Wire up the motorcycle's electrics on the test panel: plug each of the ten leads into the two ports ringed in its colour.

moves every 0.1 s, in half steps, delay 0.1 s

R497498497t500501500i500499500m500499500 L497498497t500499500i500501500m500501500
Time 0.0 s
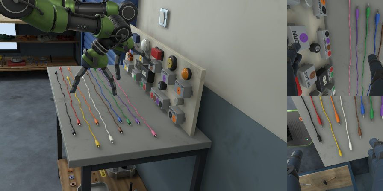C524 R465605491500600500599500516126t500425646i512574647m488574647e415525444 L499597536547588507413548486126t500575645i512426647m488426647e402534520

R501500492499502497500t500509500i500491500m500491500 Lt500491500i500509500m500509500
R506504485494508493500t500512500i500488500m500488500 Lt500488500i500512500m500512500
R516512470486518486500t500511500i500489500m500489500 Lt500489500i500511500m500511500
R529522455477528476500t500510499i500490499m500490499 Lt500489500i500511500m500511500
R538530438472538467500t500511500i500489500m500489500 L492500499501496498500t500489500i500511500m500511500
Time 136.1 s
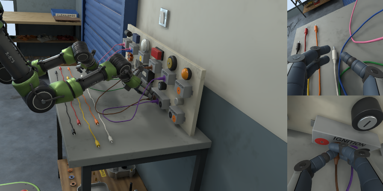C524 R520634557578561513544461419000t500497641i512496642m488512647e416613487 L433635625467557575591540510019t500519645i512483646m488482646e355623568

hold
hold
hold
hold
hold
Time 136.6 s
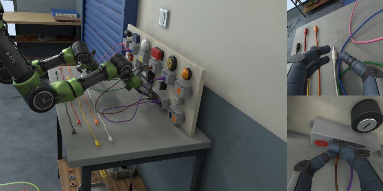C524 R521634557578561513544461419000t500497641i512496642m488512647e417613487 L433635625467557575591540510019t500519645i512483646m488482646e355623568

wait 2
R499500497
R494498498
R493500497
hold
R497500497
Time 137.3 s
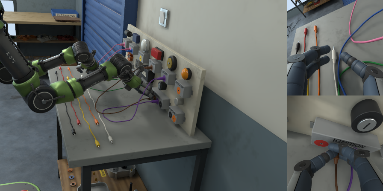C524 R521634557579560513544461419000t500497641i512496642m488512647e416613487 L433635625467557575591540510019t500519645i512483646m488482646e355623568

R503500499
hold
hold
hold
hold
Rt500515491i500491495m500483493
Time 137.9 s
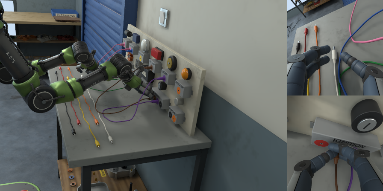C524 R521634557579561513544461419000t500497641i512496642m488512647e416613487 L433635625467557575591540510019t500519645i512483646m488482646e355623568

R499498497t500499500i500499500m500499500
R490488494t500498500i500501500m500501500
R476470490t500497500i500502500m500503500
R451438478t500497500i500503499m500504500
R427402467t500491502i500512501m500507500
R410374455500506500500t500490503i500515502m500503499
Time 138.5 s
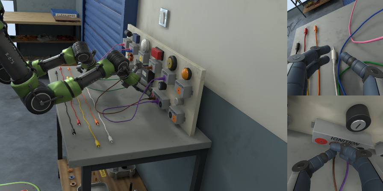C524 R515626554579560513544461419000t500493641i512502643m488517647e413615485 L433635625467557575591540510019t500519645i512483646m488482646e355623568

R403358446500514500500t500490503i500514503
R406368432498532499500t500494502i500509502
R415388416498550499500t500496502i500505502
R429426403499564497500i500503501
R443460395499574497500
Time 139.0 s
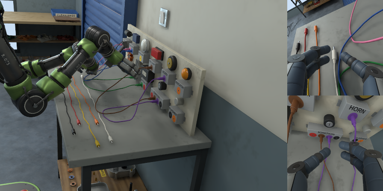C524 R498603541580560495525460412018t500482645i512516646m488518646e407617484 L433635625467557575591540510019t500519645i512483646m488482646e355623568

R459490393499580497500
R471510396499582497500i500501500
R479522397499582497500
R483528398499582497500
R484530399499580497500
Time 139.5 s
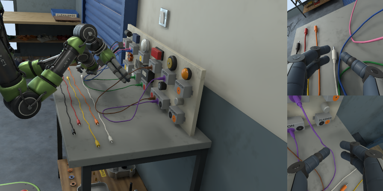C524 R492603521569559458480460411019t500481646i512518647m488518646e403619483 L433635625467557575591540510019t500519645i512483646m488482646e355623568

R483534396499580497500
R484540390497578497500
R483552386497576497500
R482574383497570497500
R483594387499558497500
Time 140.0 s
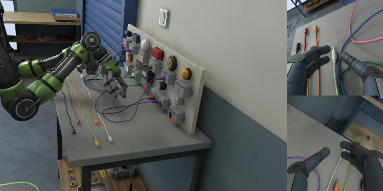C524 R487613496534557426433460438019t500481646i512518647m488518646e401620479 L433635625467557575591540510019t500519645i512483646m488482646e355623568

R484608405499540497500
R487606430
R490588455
R494562472
R497536486
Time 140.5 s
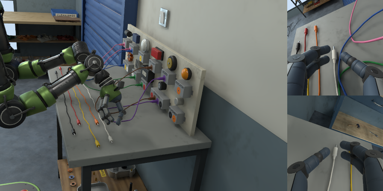C524 R485632482521557420422460451019t500481646i512518647m488518646e393622471 L433635625467557575591540510019t500519645i512483646m488482646e355623568

hold
L500498500
hold
hold
hold
R496504488
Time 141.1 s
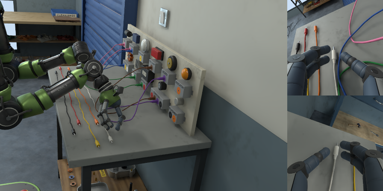C524 R485635482521557420422460451019t500481646i512518647m488518646e392623470 L433635625467557575591540510019t500519645i512483646m488482646e355623568

R494512478
R493526475
R494536478
R494536487
R497528492
